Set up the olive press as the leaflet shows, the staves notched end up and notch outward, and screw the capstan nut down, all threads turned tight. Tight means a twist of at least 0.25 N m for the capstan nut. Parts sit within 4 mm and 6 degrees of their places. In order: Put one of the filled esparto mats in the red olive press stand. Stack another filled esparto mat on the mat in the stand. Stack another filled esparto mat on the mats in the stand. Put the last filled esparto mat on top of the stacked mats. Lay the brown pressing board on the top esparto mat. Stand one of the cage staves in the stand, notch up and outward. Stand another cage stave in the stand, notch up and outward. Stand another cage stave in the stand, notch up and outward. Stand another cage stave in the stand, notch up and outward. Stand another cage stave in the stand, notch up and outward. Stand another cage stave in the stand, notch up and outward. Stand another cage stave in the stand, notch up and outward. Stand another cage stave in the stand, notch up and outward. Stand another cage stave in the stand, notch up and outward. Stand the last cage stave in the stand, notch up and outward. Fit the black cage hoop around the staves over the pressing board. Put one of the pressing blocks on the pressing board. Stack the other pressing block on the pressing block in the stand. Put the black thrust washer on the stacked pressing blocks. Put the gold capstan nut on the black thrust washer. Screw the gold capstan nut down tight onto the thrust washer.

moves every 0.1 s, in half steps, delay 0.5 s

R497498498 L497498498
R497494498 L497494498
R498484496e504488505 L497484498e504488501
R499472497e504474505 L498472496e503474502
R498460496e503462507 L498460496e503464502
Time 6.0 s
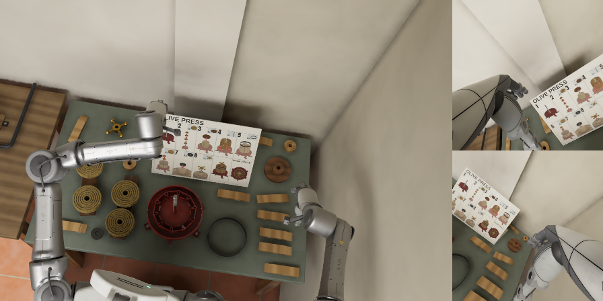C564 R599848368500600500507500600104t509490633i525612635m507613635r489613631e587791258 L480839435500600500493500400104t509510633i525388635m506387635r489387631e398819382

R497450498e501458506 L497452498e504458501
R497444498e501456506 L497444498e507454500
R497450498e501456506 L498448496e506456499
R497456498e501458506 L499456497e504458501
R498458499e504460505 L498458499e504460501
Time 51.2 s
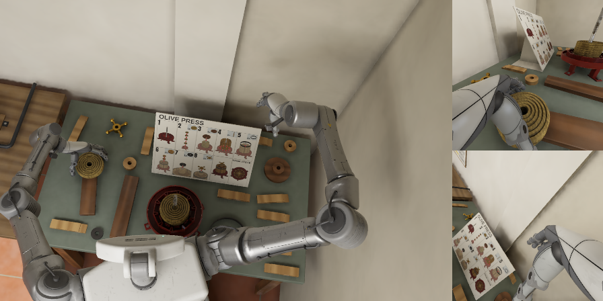C564 R569810431500600500468500595104t509490633i525612635m507613635r489613631e600753324 L405930430532583454417500444104t508521627i525377629m506378630r489377626e370858361

Lt501465507i499508502m500503500r500501501
Lt502458506i499518504m500508501r500507502
Lt501464504i499521504m500511501r500506501
Lt500466503m500513501
Lt500466503r501507502
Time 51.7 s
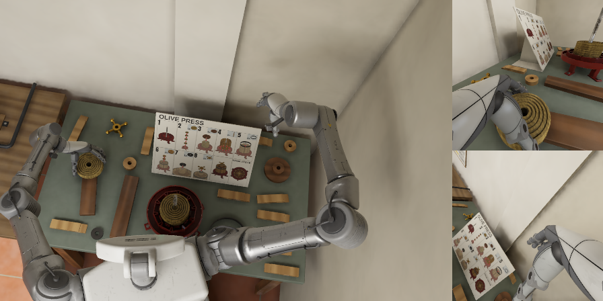C564 R569810431500600500468500595104t509490633i525612635m507613635r489613631e600753324 L405930430532583454417500444104t508517630i525388634m507387635r489388631e370858361

Lt500466503i498521504
L501496496t500466503
L501476496t500466504r501507502e488484499
L502450494t499467503r501508502
L515424481t499466503
L533412462499498497500t499466504
L549414451496494488500t499466504
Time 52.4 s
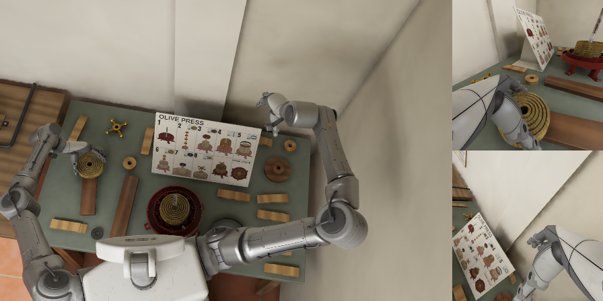C564 R569810431500600500468500595104t509490633i525612635m507613635r489613631e600753324 L405930430532583454417500444104t509510633i526387634m507385634r488386631e369858361

L559420450491488477500t499466504e454488460
L567430453488482468500t499466504r501507501e464502460
L572436457487480462500t499466503e472514460
L575436456487482465500t499466503
L578436455490488472500t499466503
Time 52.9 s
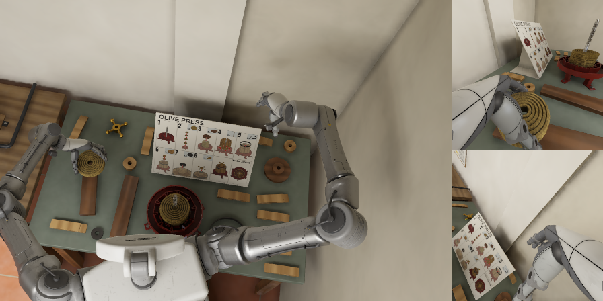C564 R569810431500600500468500595104t509490633i525612635m507613635r489613631e600753324 L410915425533582454418501443104t509511632i526387634m507385634r488386631e355851352

L580432455494494479500t499467503
L581432458t498467503r502507501
L581432458501504498500t498467503e498462518
L584430457506512506500t498467503
L584428457509518516500t498467503r502506501
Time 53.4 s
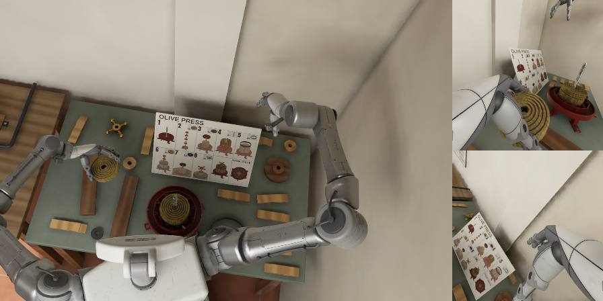C564 R569810431500600500468500595104t509490633i525612635m507613635r489613631e600753324 L431896413560565453429515431104t509510633i526387634m507385634r488386631e347852342

L586428456512522525500t498467503
L588432455513524530500t498467503
L590438454514526533500t498467503i497521503e563396578
Re501500506 L591454453513522528500t498467503e569410570
L592470448509514518500t498467503e570432561
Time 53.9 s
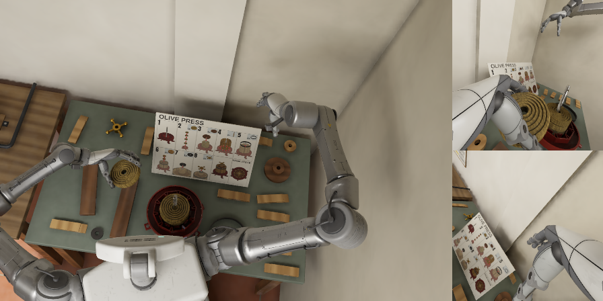C564 R569810431500600500468500595104t509490633i525612635m507613635r489613631e600753324 L453879402559564451427517434104t509510632i526387634m507385634r489386631e347840348

L592490444504506508500t498467503i498520504e564460548
L591498445t497467503e563476542
L574504453501500498500t497467503e553490533
L554500466t497468503i498521504e542490523
L528500480t497468503
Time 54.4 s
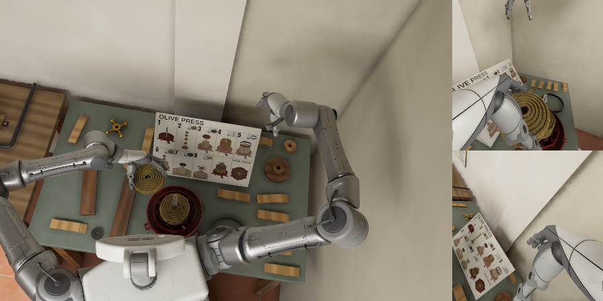C564 R569810431500600499468500595104t509490633i525612635m507613635r489613631e601753325 L479865389527582450412500453104t509510632i525388634m507385634r489386631e362816366

L507498493t497468503
Lt497468503
Lt497468503
Lt497468503
Lt497468503
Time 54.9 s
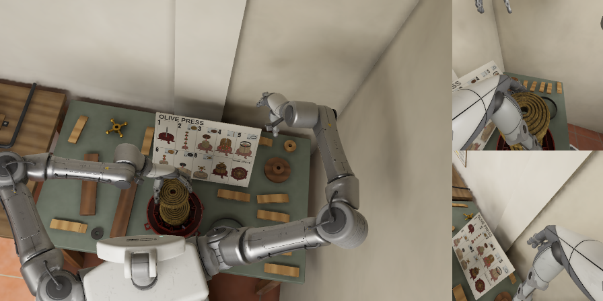C564 R569810431500600500468500595104t509490633i525612635m507613635r489613631e600753324 L496865379525583450411500454104t509510632i525387634m507385634r489386631e375811374

Lt497468503
L499498497t497468503m501512501
L498498499t496468503
Lt496468503i497522504
Lt496468503
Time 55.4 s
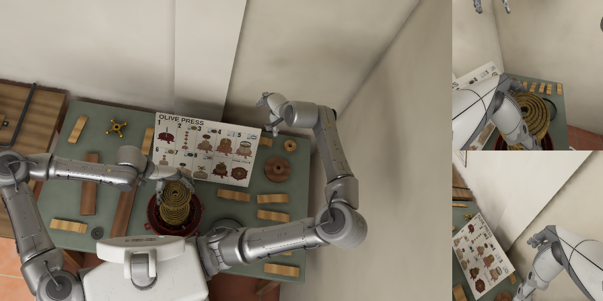C564 R569810431500600500468500595104t509490633i525612635m507613635r489613631e600753324 L496865379526583450411500454104t509510632i525387634m507385634r489386631e375811374

Lt496468503
L499502497t496468503
L499510497t496468503i498522504
L497518498t496468503
L497522498t496468503
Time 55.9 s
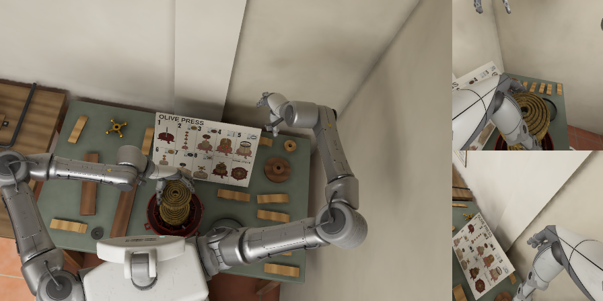C564 R569810431500600500468500595104t509490633i525612635m507613635r489613631e600753324 L496865379526583450411500454104t509510632i525388634m507385634r489386631e375811374

L497536498t496468503
L499558497t496468503
L499576497t496469503
L499586497t496469503
L498590496t496469503e508562498
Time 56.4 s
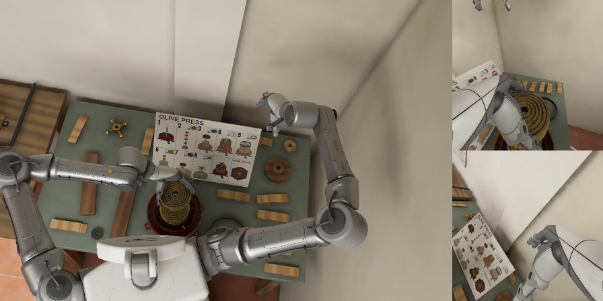C564 R569810431500600500468500595104t509490633i525612635m507613635r489613631e600753324 L496870379526583450411500454104t509510632i525388634m507385634r489386631e375814374

L498588496t496469503m499511501e509558497
L498568496503498499500t496469503e509546497
L499538497t496469503
L499514497t496469503
Lt495469503r501506502
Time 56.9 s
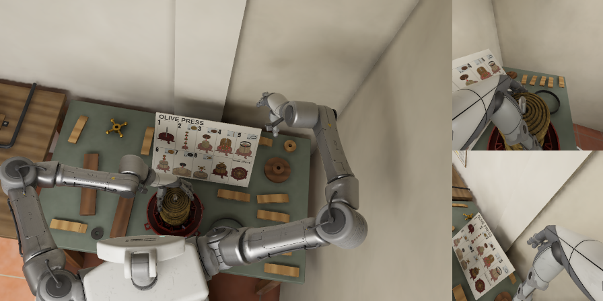C564 R569810431500600500468500595104t509490633i525612635m507613635r489613631e600753324 L496890380526583450411500454104t509511632i525388634m507386634r489387631e376828374

Lt495469503
Lt495469503r500507502
Lt495469503i499522504r500508502
Lt497485503i499511503m500506501r500504501
Lt500499500i499500500m500500501r501500500
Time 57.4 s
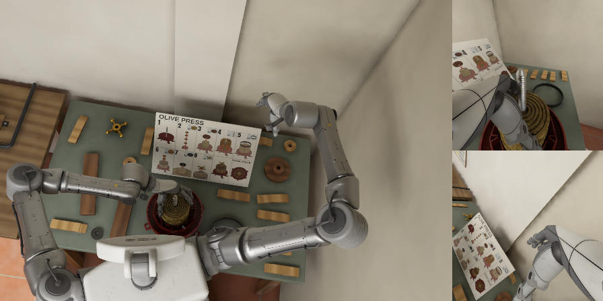C564 R569810431500600500468500595104t509490633i525612635m507613635r489613631e600753324 L496900380527583451412501453104t509510632i525388634m507385634r489386631e377835373

Lt500501500i499500500m500499500r500499500
Li500499499m500499499r500499499
Lr500499499
Lt500500501i500499499m500499498r500499499
Lt500503499i500495497m500495496r500495497
L499500497t499509495i499489493m500491494r500492495
Lt499512493i499487492m500488492r500490493
Lt499510494i500491494m500493495r499493496
Lt500503498i500497498m500498499
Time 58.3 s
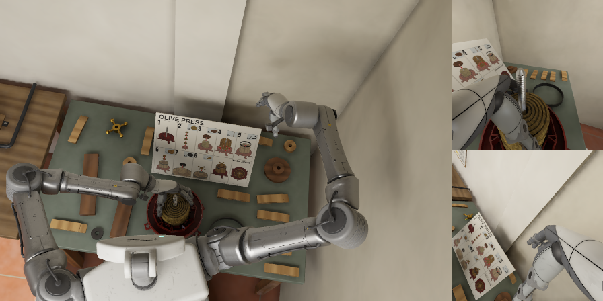C564 R569810431500600500468500595104t509490633i525612635m507613635r489613631e600753324 L496900379527583451412501453104t508514632i525385633m507383633r489384630e377835373

Lt500502499i500501501
Li500502502m499502502
Li500502502
L499490497
L499474497
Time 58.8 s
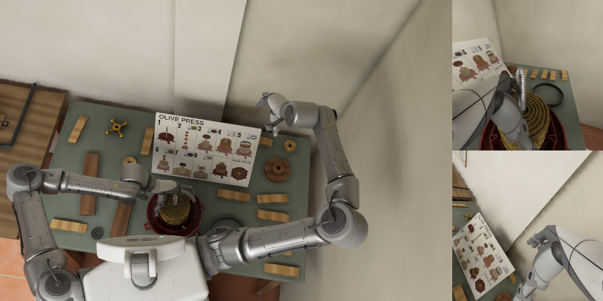C564 R569810431500600500468500595104t509490633i525612635m507613635r489613631e600753324 L496900380527583451412501453104t507522628i525372625m507372625r489374623e377835373

L492460509
L480454530
L468452556
L458458578
L443464582503500502500
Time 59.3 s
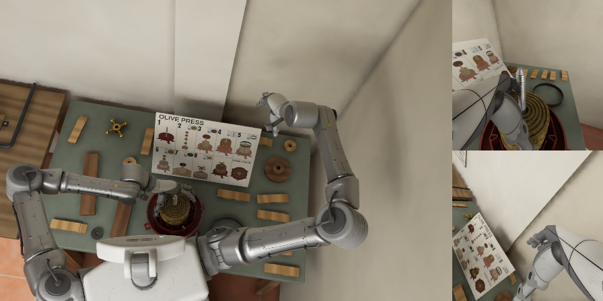C564 R569810431500600500468500595104t509490633i525612635m507613635r489613631e600753324 L496899379527583451412501453104t507523627i525374627m506374627r488373623e377834374

L426468576512496508500
L418474566520492513500e466458482
L414482561525490517500e461450479
L411492558525490517500e466460480
L411502558525490517500e470472480
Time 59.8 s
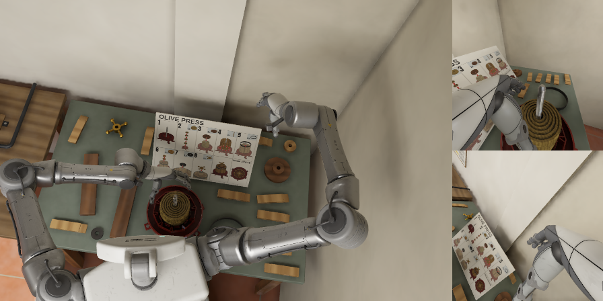C564 R569810431500600500468500595104t509490633i525612635m507613635r489613631e600753324 L489888393527583451412501453104t507523627i525375627m506374627r488373623e373826372

Re500498507 L411510561525490517500e473478480
L411520561525488517500
L421518553523490515500
L437510540518492512500
L461508522512496508500
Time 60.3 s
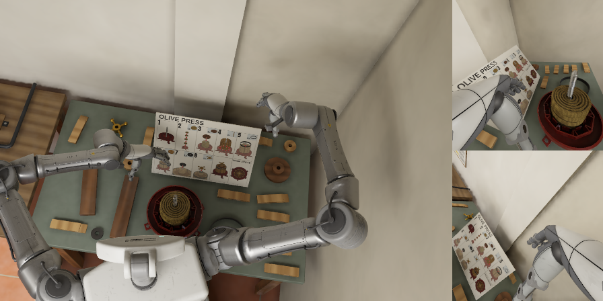C564 R569810431500600500468500595104t509490633i525612635m507613635r489613631e601752324 L466884412519593470416500446104t507523627i525375627m506374627r488373623e362816366

L483504508507498504500
hold
hold
hold
hold
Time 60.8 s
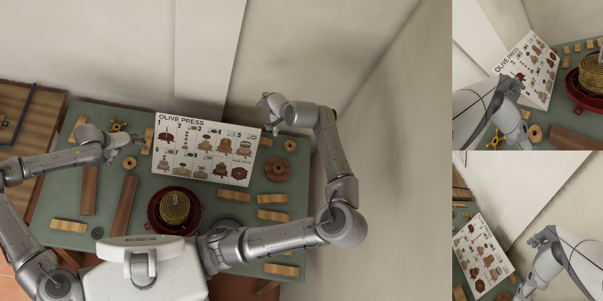C564 R569810431500600500468500595104t509490633i525612635m507613635r489613631e600753324 L445888427508599489421500439104t507523627i525375627m506374627r488373623e357814361

hold
hold
L498496496
hold
L499498497
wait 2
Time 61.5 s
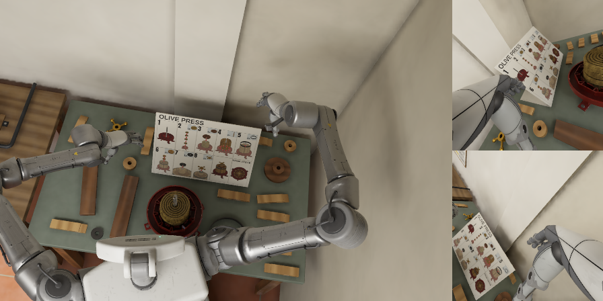C564 R569810431500600500468500595104t509490633i525612635m507613635r489613631e600753324 L444889428507599491421500439104t507523627i525375627m506374627r488373623e357814361

Rr500498500
Rr499479500
Ri501500500r499445485
Rr500437458
Rr501455444
Rr502484457
hold
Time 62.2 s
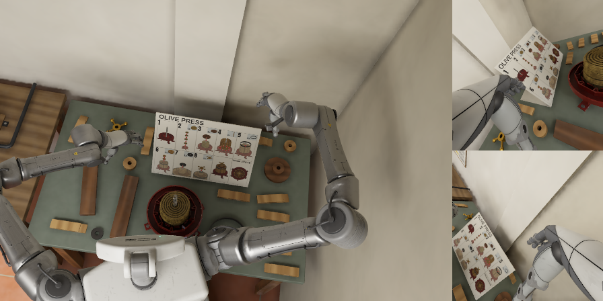C564 R569810431500600500468500595104t509490633i525612635m507613635r488607632e600753324 L444888428507599491421500439104t507523627i525375627m506374627r488373623e357814361

Rr501500494
R502500497500498500500t501504501i500498501m500498500
R519512493500488500500t501507501i500494501m500495500r500500498
R538528489500478500500t502510500i500491500m500492500
R553552489500470500500t502510500i500492499m500490500
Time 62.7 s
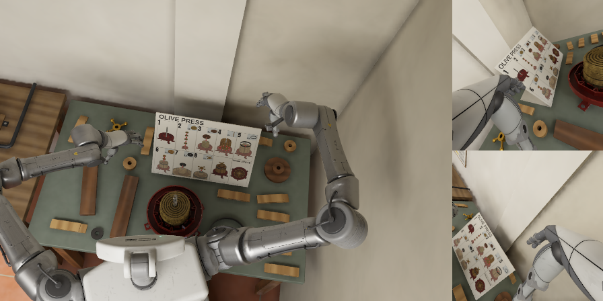C564 R569810431500600500468500595104t509490633i526612635m507613635r489543574e600753324 L444888428507599491421500439104t507523627i525375627m506374627r488373623e357814361

R556574492500468500500t502510500i500495498m500489500
R550588497500470500500t501505500i500495499m500489500
R543594500501474498500t501504500i500495500m500495500
R537598503499478497500t501504500i500494500m500495500
R533600505498480499500t501504500i500494500m500496500
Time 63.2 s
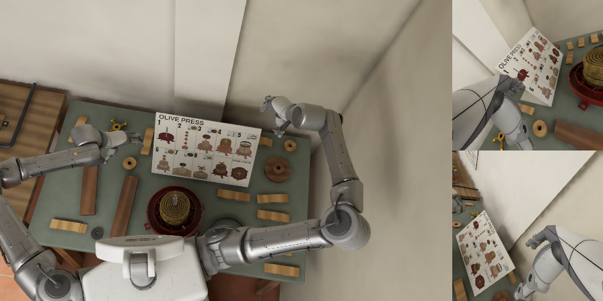C564 R576816430500600500455500589087t510501634i526602636m506605635r489543571e608761324 L444888428507599491421500439104t507523627i525375627m506374627r488373623e357814361

R530600505500482500500t500507500m500495499
R530600505501486498500t500501500i500498500m500499500
R527602506501486498500
R524602507501486498500
R524600507501486498500
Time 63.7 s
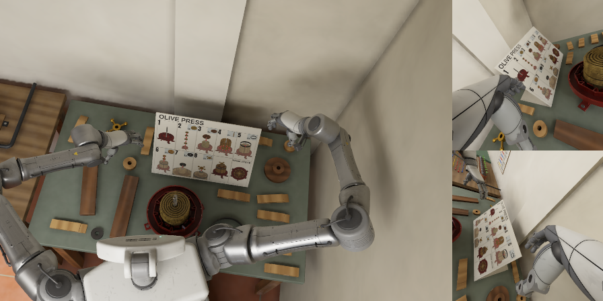C564 R588842431499600499435500576069t512509634i526594635m506593635r489543571e616774331 L444888428507599491421500439104t507523627i525375627m506374627r488373623e356814361

R523602508501488498500
R523602508501488498500
R522602510501488498500
R521602509501490498500
R521602509501490498500
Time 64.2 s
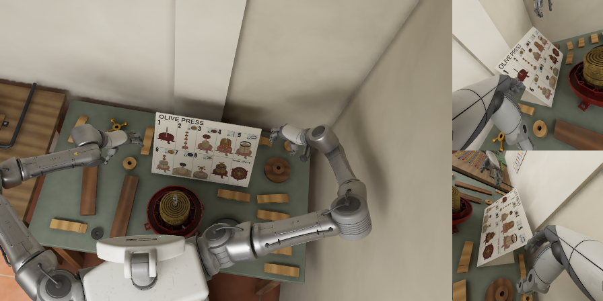C564 R595870434499600500425500566066t512510634i526592635m506592635r489543571e619783342 L444888428507599491421500439104t507523627i525375627m506374627r488373623e356814361

R521602509501490498500
R518600509501490498500
R513594506501492498500e488562554
R508580503502494497500
R502544501
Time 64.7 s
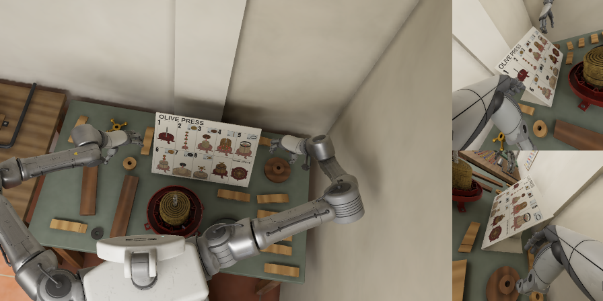C564 R602899437499600500418499558066t512510634i526592635m506592635r489543571e620796357 L444888428507599491421500439104t507523627i525375627m506374627r488373623e356814361

R499512497501500498500
hold
hold
hold
hold
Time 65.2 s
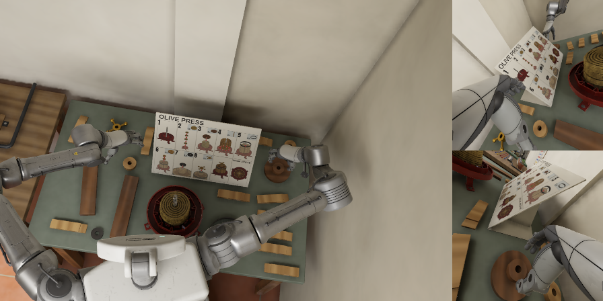C564 R605921439500600500415500552066t512510634i526592635m506592635r489543571e618810368 L444889428507599491421500439104t507523627i525375627m506374627r488373623e356814361

R498496499
R497494498
hold
hold
hold
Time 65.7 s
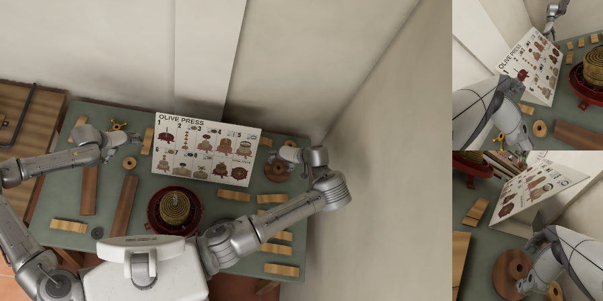C564 R605921439500600500415500552066t512510634i526592635m506592635r489543571e618810368 L444889428507599491421500439104t507523627i525375627m506374627r488373623e356814361

R499514497
R499530497
R499538497
R498538499
R498526499
R499514497
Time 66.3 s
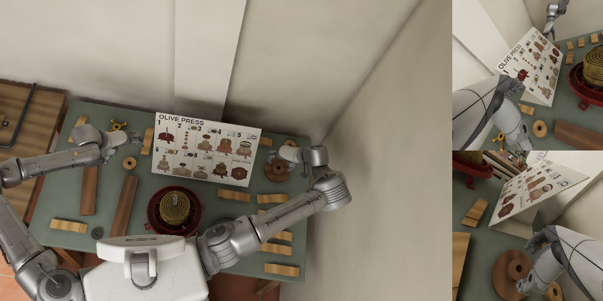C564 R605922439500600500415500552066t512510634i526592635m506592635r489543571e617810368 L444888428507599491421500439104t507523627i525375627m506374627r488373623e356814361

R499504497
hold
hold
hold
hold
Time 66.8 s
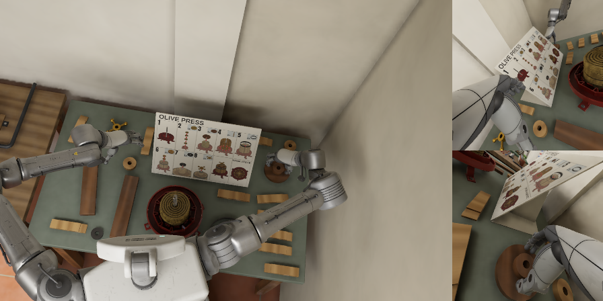C564 R605930439500600500415500552066t512510634i526592635m506592635r489543571e617817371 L444889428507599491421500439104t507523627i525375627m506374627r488373623e356814361

Rt501503500i500496500m500497500
Rt501507500i500492500m500493500
Rt502510500i500490500m500490500
Rt502511500i500489500m500489500
Rt502510500i500489500m500489500
Rt500498500i500495500m500499500
Rt500504500i500499500m500497499
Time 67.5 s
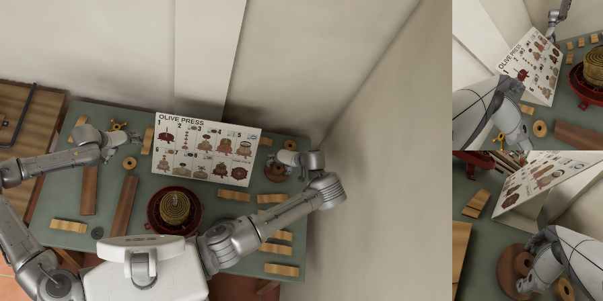C564 R605931439500600500415500552060t512512634i526588635m506589635r489543571e617817371 L444888428507599491421500439104t507523627i525375627m506374627r488373623e356814361

Rt501518496i499494498m500492497r500500498
Rt503531492i498488497m500486495r500500497
Rt503533491i498486497m500485495r500500497
Rt503533490i498483496m500482494r500500497
Rt503533491m499482495r500500497
R498484496t503533491r500500497
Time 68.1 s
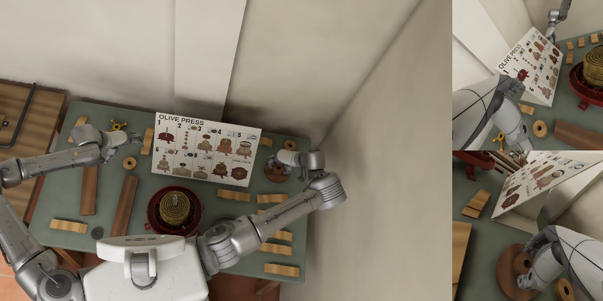C564 R605931439500600500415500552045t513518634i526579636m506581636r489543571e617817371 L444889428507599491421500439104t507523627i525375627m506374627r488373623e356814361

R498464496t503533491r500500497
R499438494500498500500t503533490r500501497
R496416488500494500500t503533490r500501497
R489410469500480500500t503533490
R479420441500460500500t503533490r500501498
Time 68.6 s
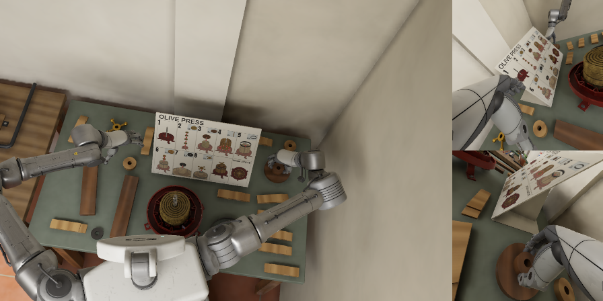C564 R605931439500600500415500552042t514521634i525578635m507580635r490543566e617816371 L444889428507599491421500439104t507523627i525375627m506374627r488373623e356814361

R469432424499448502500t503533490
R460438423499446502500t503533490r499501499
R448440430497448501500t503533490r499502499
R438440435497450501500t503533490
R428440443496454502500t502533490
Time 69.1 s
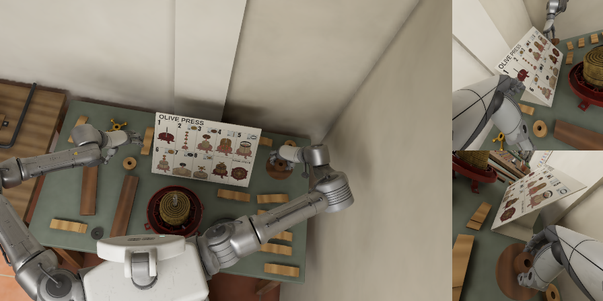C564 R603913435501600500410500543042t514521634i525578635m506580636r489545562e619802362 L444888428507599491421500439104t507523627i525375627m506374627r488373623e356814361

R423440449496458502500t502533490
R419442456499460502500t502533490
R415444458499462502500t502533490
R410446462497464501500t502533490
R409446466497466501500t502533490
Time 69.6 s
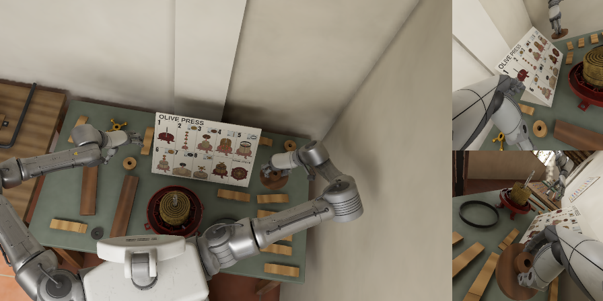C564 R590897416501600501400501497042t514521634i525578635m506580636r489547560e620793353 L444889428507599491421500439104t507523627i525375627m506374627r488373623e356814361

R407448470498466503500t502533490
R406450471498468503500t502533490
R405450473499470502500t502533490
R403450476499472502500t502533490
R402452478499474502500t502533490
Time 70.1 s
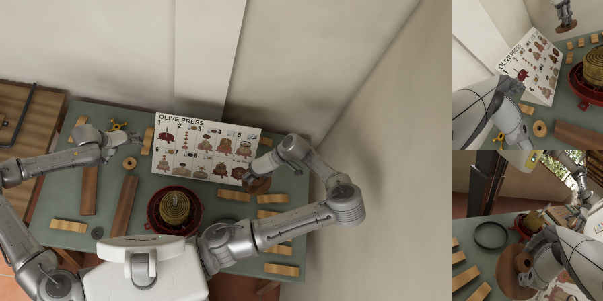C564 R568883406501600501407501463042t514521634i525578635m506580636r488547560e619790351 L444888428507599491421500439104t507523627i525375627m506374627r488373623e356814361

R402454478499474502500t502533490e473518573
R403456476499476502500t502533490
R401458475500478500500t502533490
R404470468500482500500t502533490
R404480463499488502500t501533490
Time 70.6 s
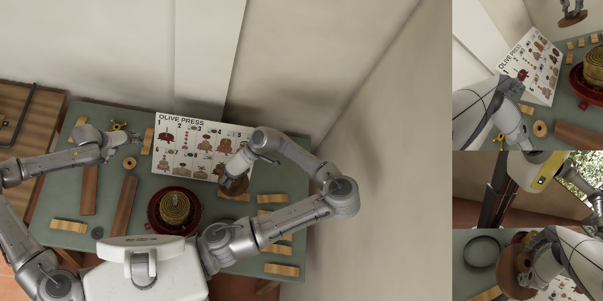C564 R544870399500600501421500439042t514521634i525578635m506580636r489547560e617793362 L444888428507599491421500439104t507523627i525375627m506374627r488373623e357814361

R404492456499492502500t501533490
R405500451t501533490e440512576
R414502455t501533490
R435502464t501533490
R461502476t501533490
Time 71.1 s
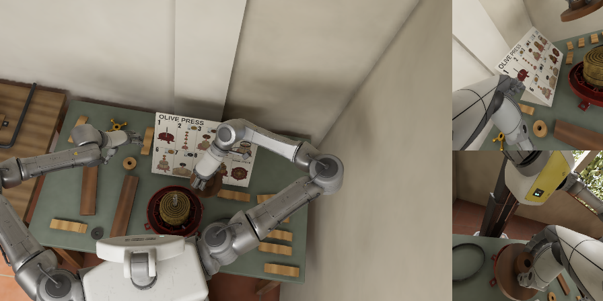C564 R518861392501600500435501424042t514521634i525578635m506580636r488547560e606797382 L444889428507599491421500439104t507523627i525375627m506374627r488373623e357814361

R484500487t501533490
Rt501533490
R499498497t501533490
Rt501533490
R497502498t501533490
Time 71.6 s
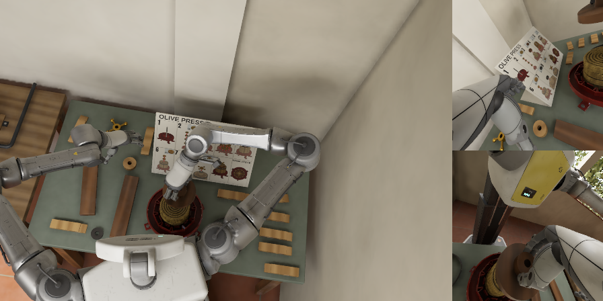C564 R497861382501600500437501422042t514521634i525578635m506580636r488547560e593800398 L444889428507599491421500439104t507523627i525375627m506374627r488373623e357814361

R498508496501500503500t501533490i499484496
R499516497t501533490
R499520497t501533490
R499530497t501533490
R499542497t501533490
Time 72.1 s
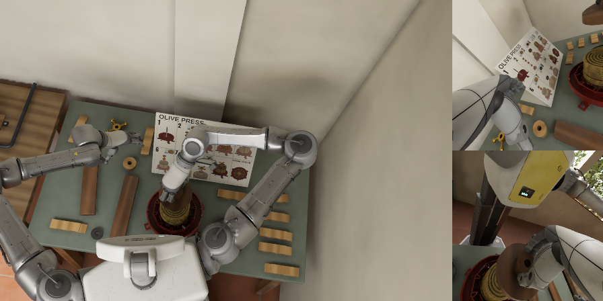C564 R496861382500600500437500423042t514521634i525578635m506580636r488547560e592800398 L444888428507599491421500439104t507523627i525375627m506374627r488373623e357814361

R499556497t501533490
R499570497t501532490
R499574497t501532490
R499570497t501532490
R499552497t501533491
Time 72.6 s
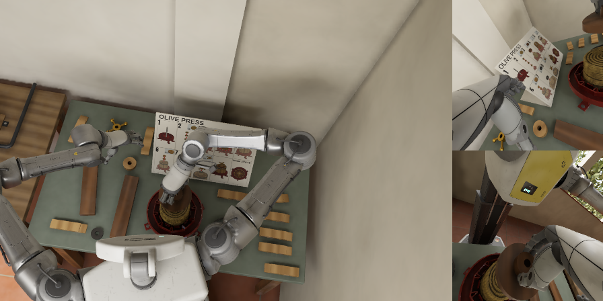C564 R496868382499600500437499423042t514521634i526578635m506580636r488547560e592804399 L444888428507599491421500439104t507523627i525375627m506374627r488373623e357814361

R498528496t500533491
R499510494t500533491
Rt500533491m500483494
Rt500532491
R498496499t500532491
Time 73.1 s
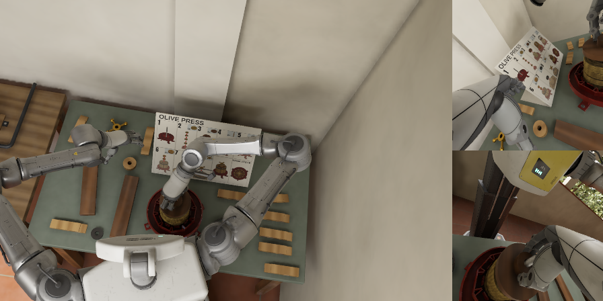C564 R496887382499600500437499423042t514521634i526578635m506580636r488547560e590814402 L444889428507599491421500439104t507523627i525375627m506374627r488373623e357814361

Rt500532491
Rt500532491 Li500501500
Rt500532491 Lt500497502i500504503m501502502r500509503
Rt500532491 Lt501492504i501508505m501506504r499546501
Rt500532491 Lt502487506i501511507m501511507r500576475
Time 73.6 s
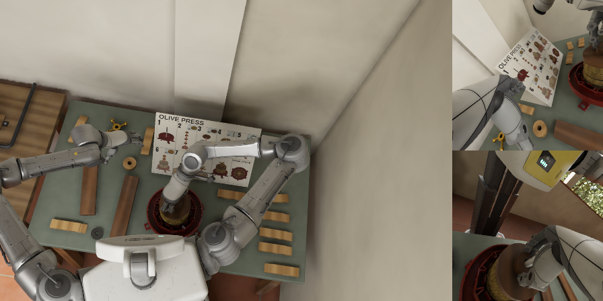C564 R496890381499600500437499423042t514521634i526578635m507580635r488547560e590815402 L444888428507599491421500439104t507523627i525375627m506374627r488373623e357814361

Rt500532491 Li500512506m500511506r501569450
Rt501532491 Li500506503r503536453
Rt501532491
Rt501532491 Lr500501493
Rt501532491 Lr500500494
Rt500517497i499492499m500491498
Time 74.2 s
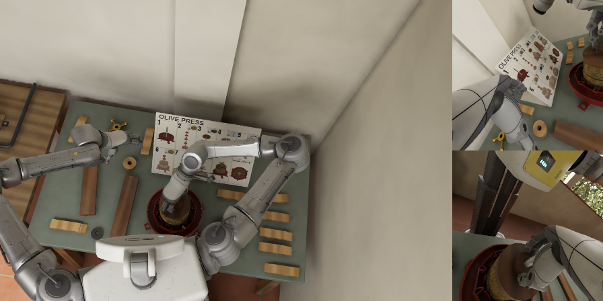C564 R496889382499600500437499423042t514520634i526578635m507580635r488547560e590815402 L444888428507599491421500439104t508514631i526383633m507382633r486437614e357814361

Rt500499500i500499500m500499500
Ri500501500m500501500
hold
Rt500501500i500501500m500501500
Rt500500499i500501500m500501500
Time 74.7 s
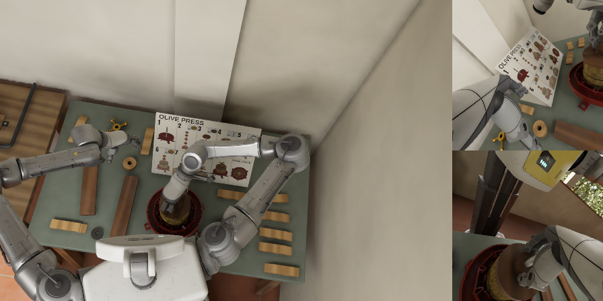C564 R496889382499600500437499423042t514520634i526578635m507580635r488547560e590815402 L444888428507599491421500439104t509510633i526387635m507387635r489456573e357814361

Rt499496500i500505500m500505500
Rt499493500i500508500m500508500r500498505
Rt499491500i500511500m500510500r501497507
Rt499495500m500506500r501498508
R499500497i499504500r500499506
Rr500499504
